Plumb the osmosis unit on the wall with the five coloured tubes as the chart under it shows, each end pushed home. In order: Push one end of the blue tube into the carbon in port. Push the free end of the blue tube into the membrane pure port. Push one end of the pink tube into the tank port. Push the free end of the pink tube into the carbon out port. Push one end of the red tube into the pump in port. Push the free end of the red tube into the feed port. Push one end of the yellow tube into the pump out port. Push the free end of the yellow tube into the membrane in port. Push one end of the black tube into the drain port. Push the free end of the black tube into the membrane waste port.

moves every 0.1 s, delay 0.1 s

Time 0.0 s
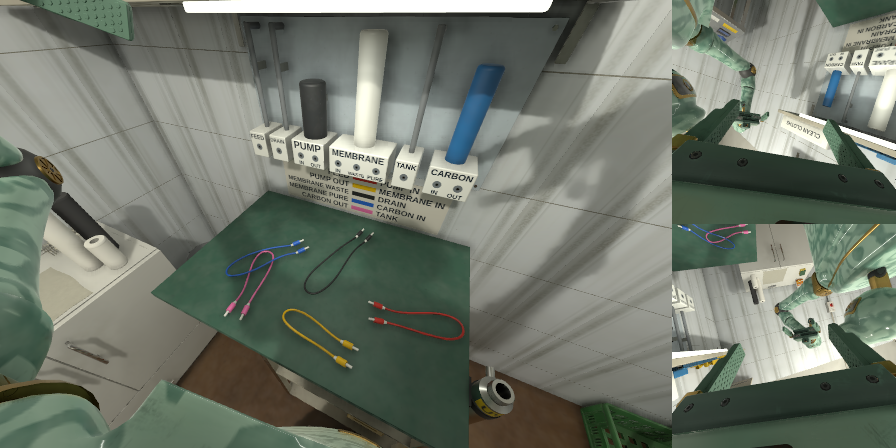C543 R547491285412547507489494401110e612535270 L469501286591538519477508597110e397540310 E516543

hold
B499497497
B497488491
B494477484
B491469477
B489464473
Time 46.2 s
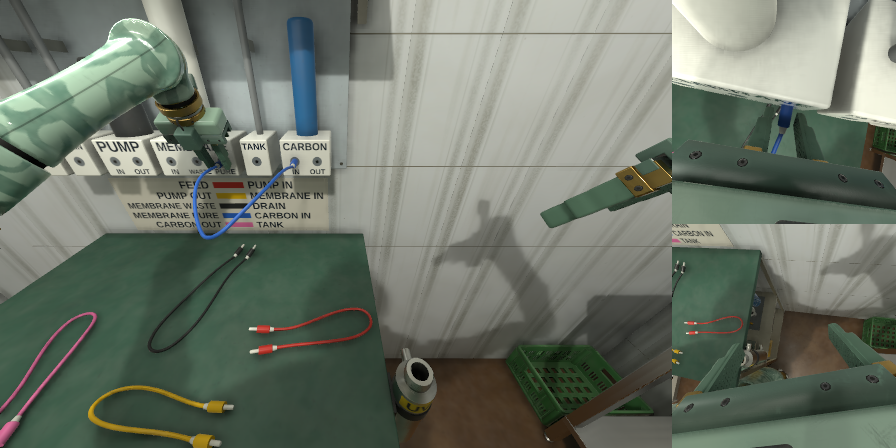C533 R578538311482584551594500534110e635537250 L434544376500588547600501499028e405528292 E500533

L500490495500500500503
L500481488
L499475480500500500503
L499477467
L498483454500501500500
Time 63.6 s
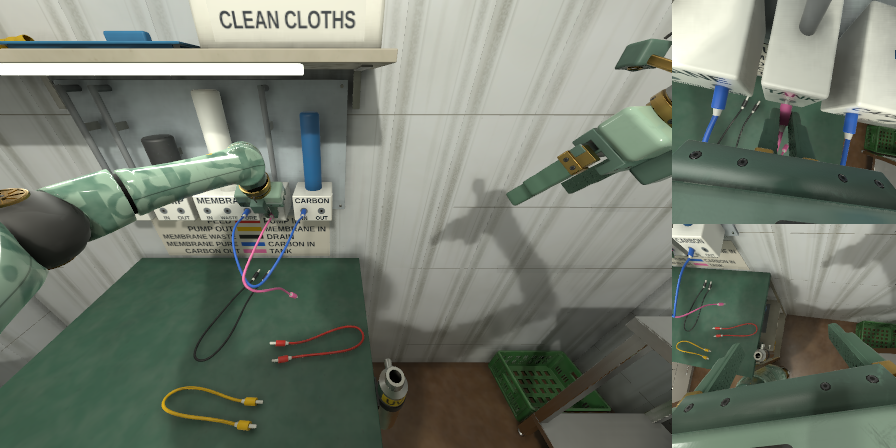C533 R578538326482584551594500534110e632535260 L454584391500586552600500499013e415538303 E500533

L499502516
L499502518504499500500
L499503519
L499503517
L499503518
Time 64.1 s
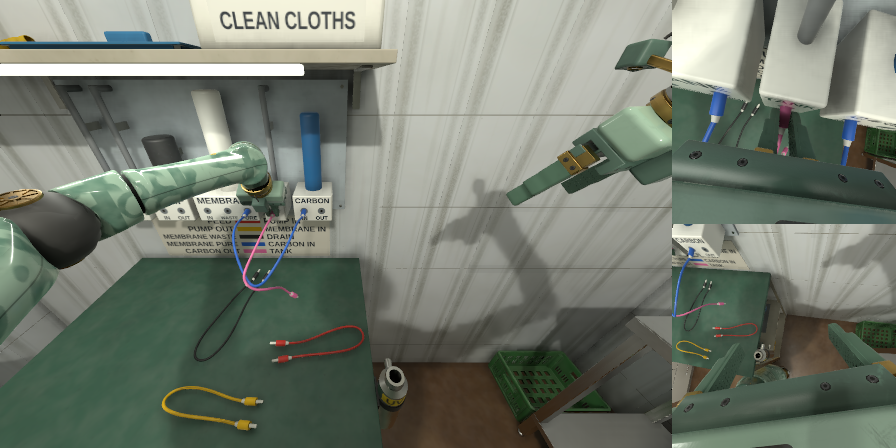C533 R578538326482584551594500534110e632535261 L454584394500585552600500499013e417539304 E500533

L499503521
L500504505500500500500
L500504504
hold
hold
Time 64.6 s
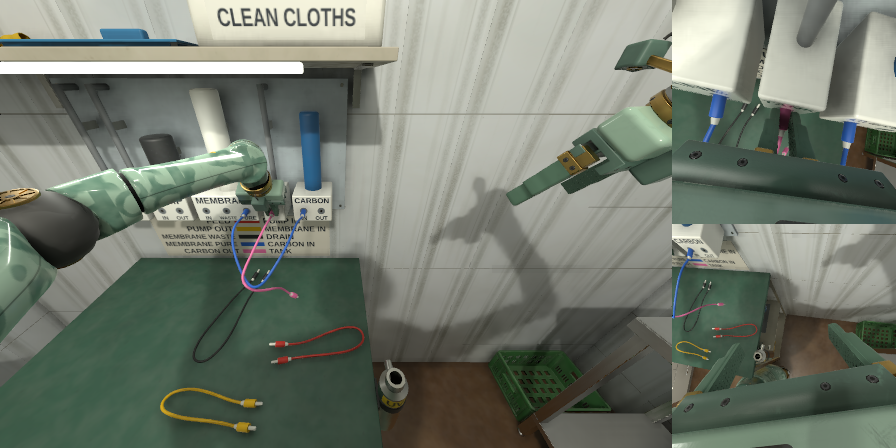C533 R578539326482584551594500534110e633535259 L454584393500586551600500500013e417539303 E500533

hold
hold
L501503500
L500503497499500500500
L501503496
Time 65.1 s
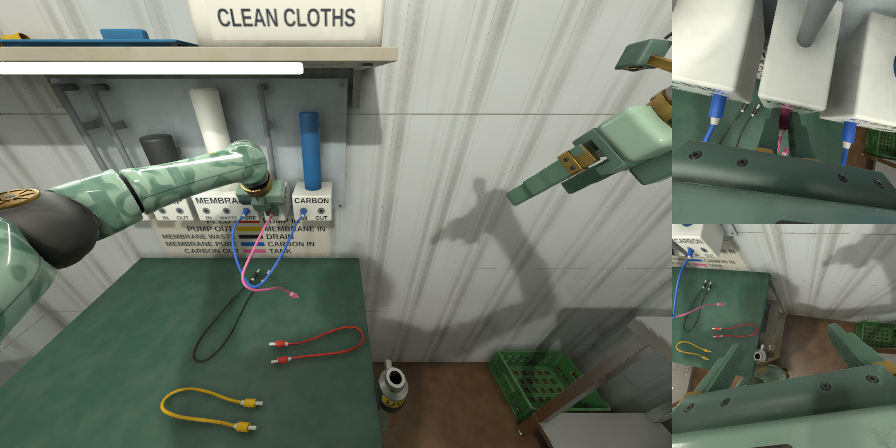C533 R578539326482584551594500534110e632535259 L454584393500586552600501500013e417539303 E500533

L501503496
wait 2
L501502499500500500500
L500501501
L500501502500500500500
hold
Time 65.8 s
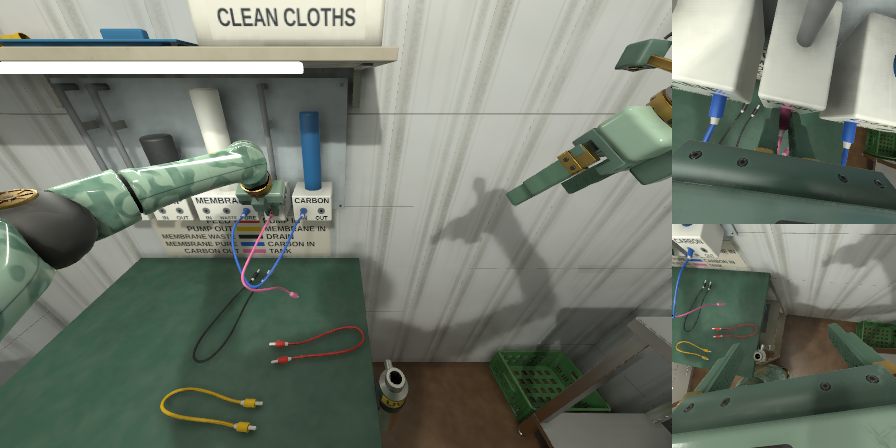C533 R578539326482584551594500534110e632535259 L454584393500585552600501500013e416539303 E500533

hold
L500501501501500500510
L500501500501500500504
L500501498500500500505
L500499497
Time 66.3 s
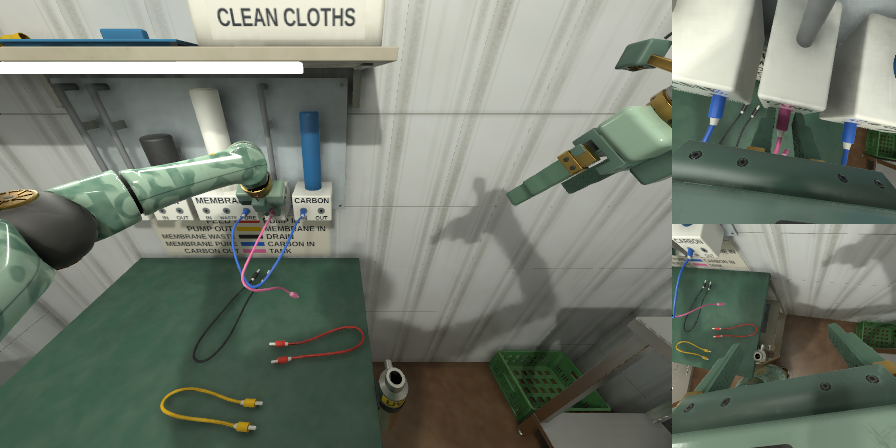C533 R578539326482584551594500534110e632535259 L454584393499585553600501500023e416539302 E500533

L500497496500500500510
L500492495
L499486492
L499479481
L500475469500501500505
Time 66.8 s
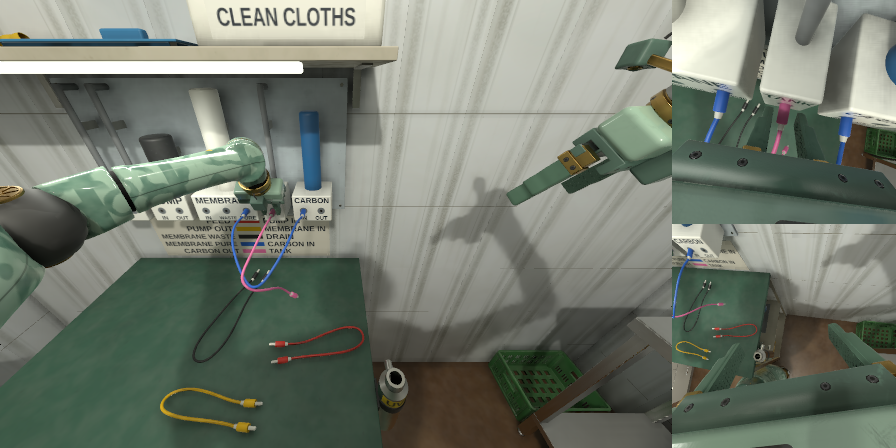C533 R578539326482584551594500534110e632535259 L454581390499585553600501500029e414537301 E500533

Re500499500 L499480458499502501500e474481484
L500489450496504503500
L502499447493507505500
L503507446491511508500
L504510446490513510500
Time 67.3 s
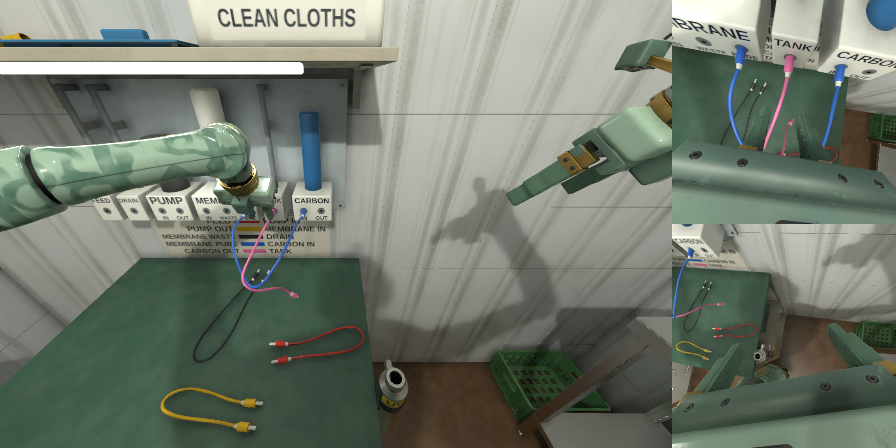C533 R578539326482584551594500534110e632535259 L455573367499587549600505493034e400529293 E500533

L504512445489513510500
L504512445489513510500
L504513445488514510500
L505516447488515511500
L506522450489515513500
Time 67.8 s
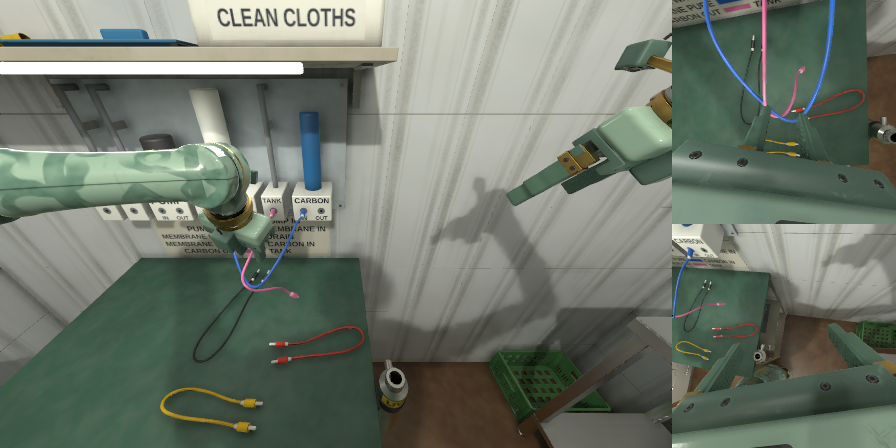C533 R578539326482584551594500534110e632535259 L457580338493594533592519466034e396524289 E500533

L509530457490516514500
L512537466490516515500
L514542477492516515500
L515545487494515514500
L515547494495514514500
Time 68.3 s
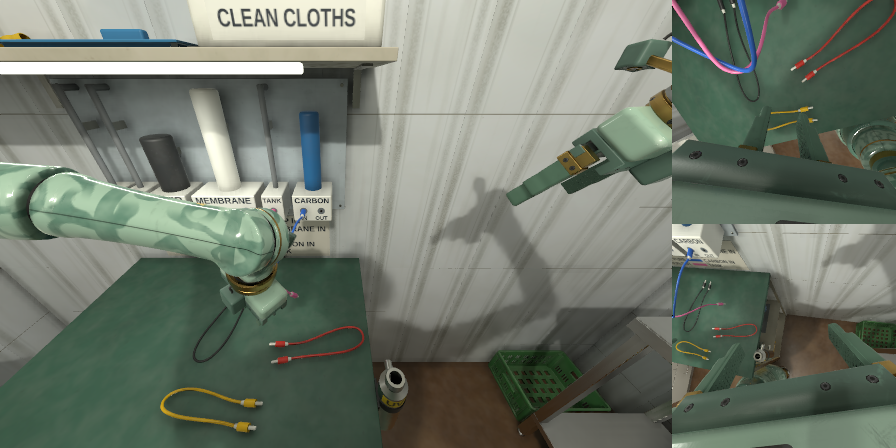C533 R578539326482584551594500534110e632535259 L463598317475594521570533437034e408526297 E500533

L515548499496514513500
L515547504497515513500
L515545509498515514500
L515543519500516515500e543539506
L515537529501516516500e539540501
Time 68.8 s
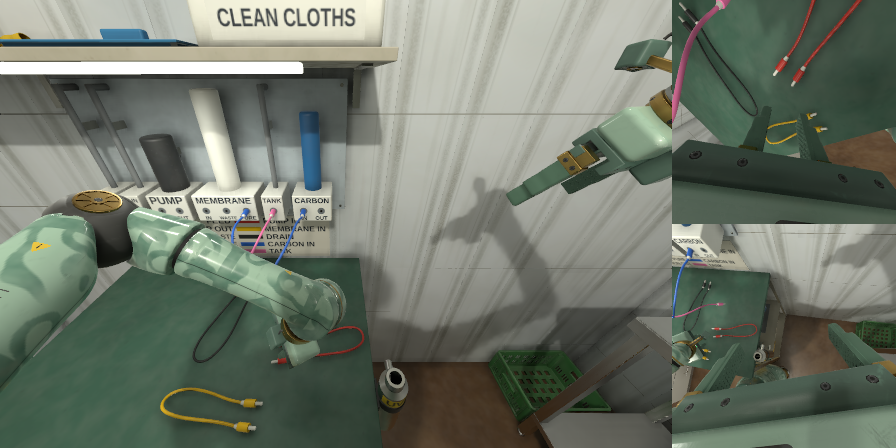C533 R578539326482584551594500534110e632535259 L471624318455586524539543419034e432542306 E500533

L513530539502516516500
L511523547503516515500
L508516551504516514500
L507511553505515513500
L508509553505514511500e520528489
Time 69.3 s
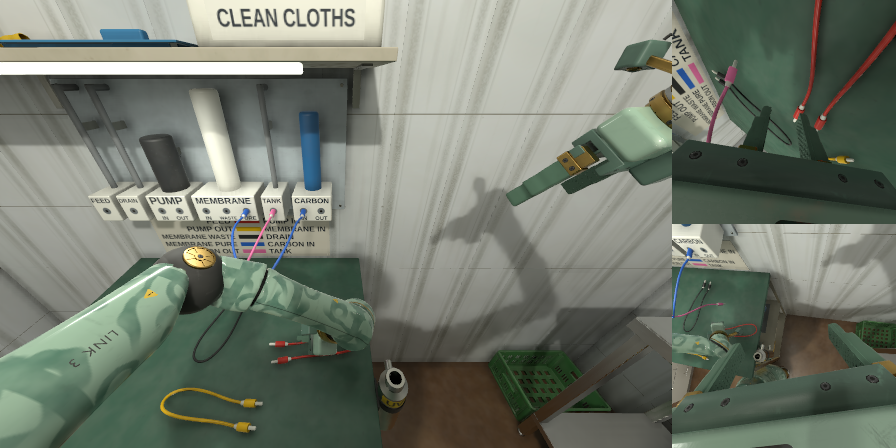C533 R578539326482584551594500534110e632535259 L478640340441569542499551414034e451562304 E500533

L507508550505513510500e520530487
L505506539504511509500e517525487
L503503526503508506500e512517490
L501501515502504503500e506509494
Le500502498
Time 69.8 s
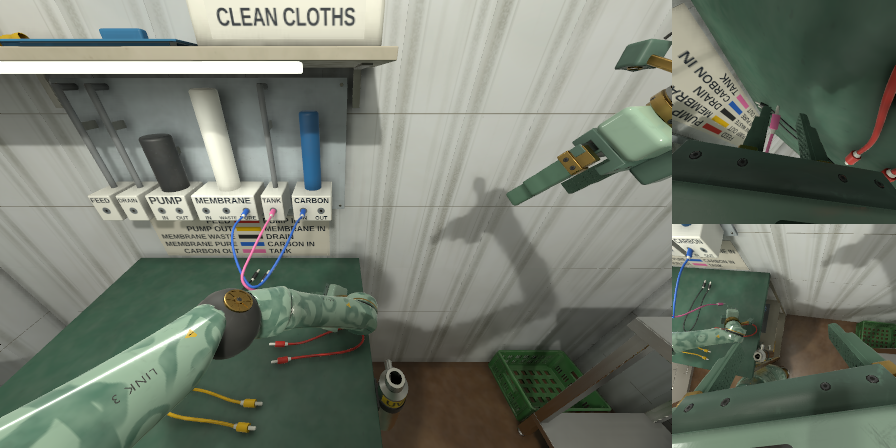C533 R578539326482584551594500534110e632535259 L481644363439554558471553420034e463577297 E500533

hold
hold
hold
hold
L487498502501504501500
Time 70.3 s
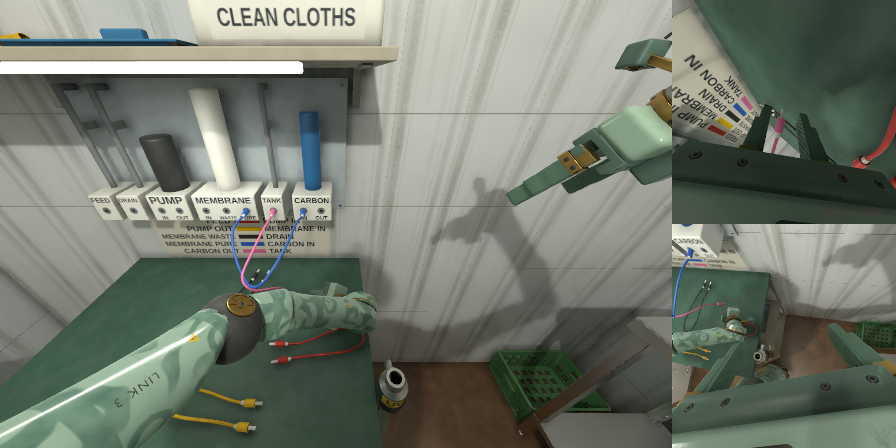C533 R578539326482584551594500534110e632535259 L481644364440554559471554421034e463577297 E500533

L475497504501508501500
L470497506501508501500
L471498508501505501500
L477499509
L484499507500501500500
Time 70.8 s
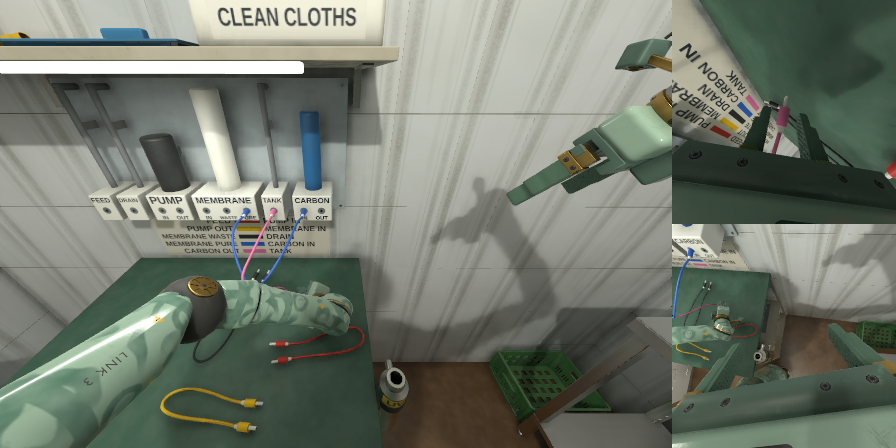C533 R578539326482584551594500534110e633535259 L468643367445551566461555426034e448573302 E500533

L491499504
hold
hold
L501499499500500500466
hold
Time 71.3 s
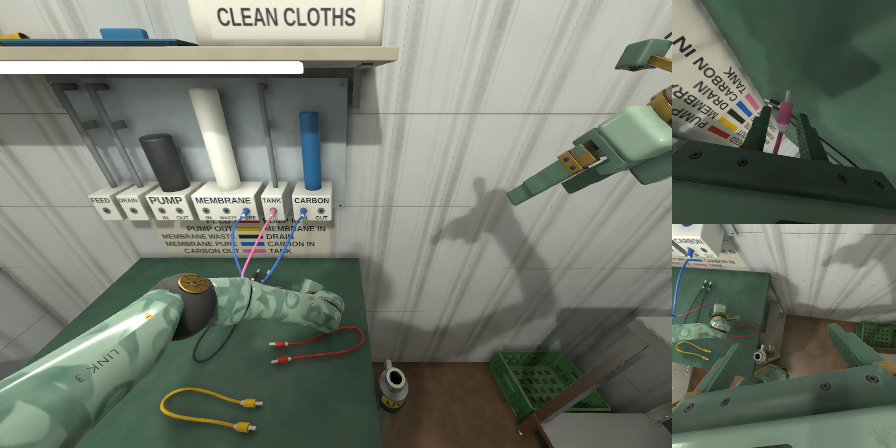C533 R578539326482584551594500534110e632535259 L465643369446551566461555426034e445572302 E500533

hold
L499500500
hold
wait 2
L503487495500499499500e498489504
L508476488499498498500
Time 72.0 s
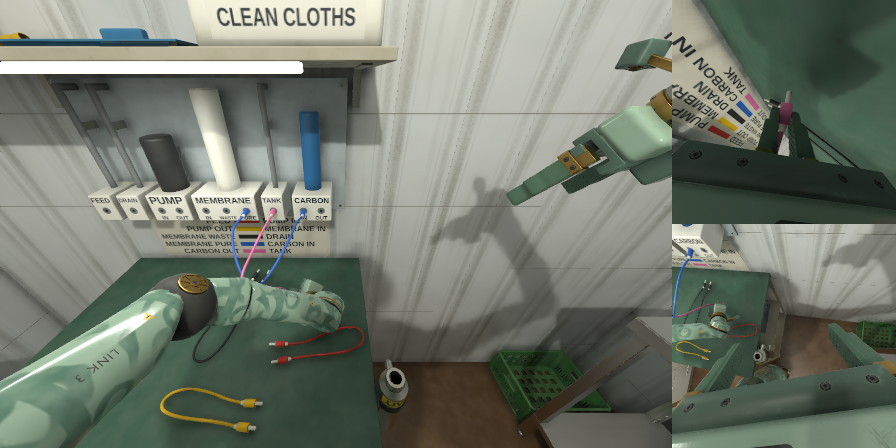C533 R578539326482584551594500534110e632535259 L465642368446552566461555426013e445572302 E500533

L515474475496492494500
L521478462493485490500
L525485454491481487500e508486503
L528490450489479485500
L528489451489478483500
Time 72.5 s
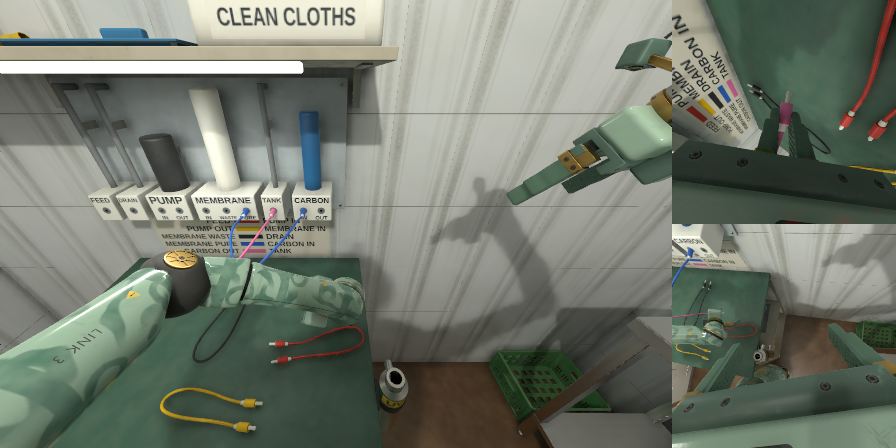C533 R578539326482584551594500534110e632535259 L476631350444568547489551414013e444563305 E500533

L526484455490478482500
L522477461492478481500
L519470467493477481500
L515462476495477480500
L512455484497478480500
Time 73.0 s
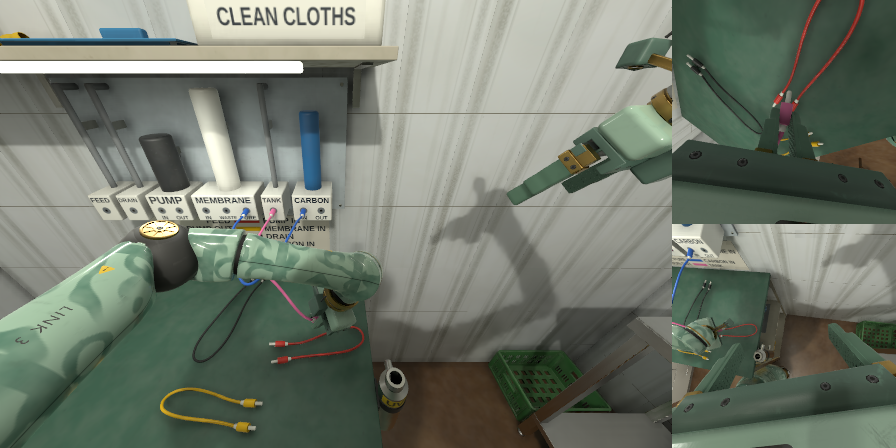C533 R578539326482584551594500534110e632535259 L489619329460590515540532414013e443552306 E500533

L508450491499478480500
L505447497500478480500
L505447502501479480500
L504449507503478480500e470481492
L503456516505478480500
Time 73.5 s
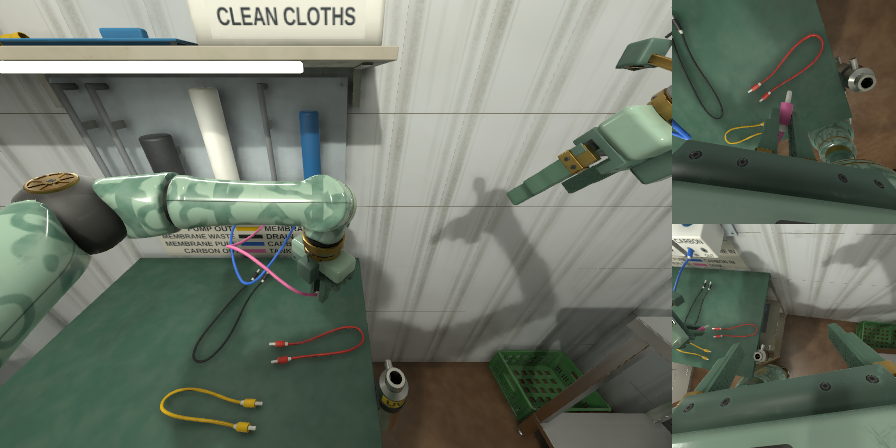C533 R578539326482584551594500534110e632535259 L493592327494600507579509439013e428535305 E500533

L502463526506478481500
L501471537508478482500
L501478545511479483500
L499485552512479484500
L498490556513480485500
